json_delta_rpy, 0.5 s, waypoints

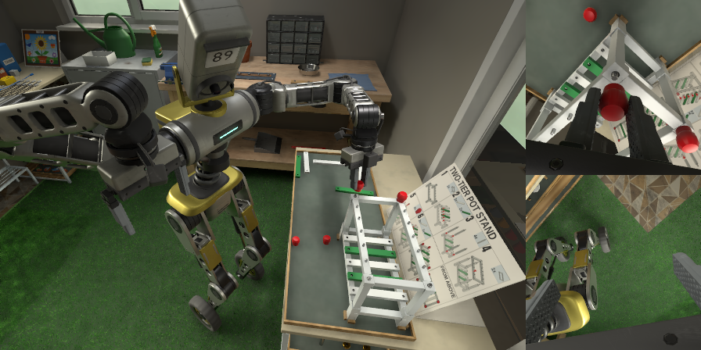R 247 -319 474, 0 0 -100, 0 -100 0, 110. L 456 188 283, 18 -10 -98, 49 87 0, 26. Base. Camera 612 -463 844, -48 59 -66, 78 62 -1

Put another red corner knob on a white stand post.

{"left": {"position": {"x": -0.6, "y": -0.6, "z": -24.5}, "grip": 0.00}}
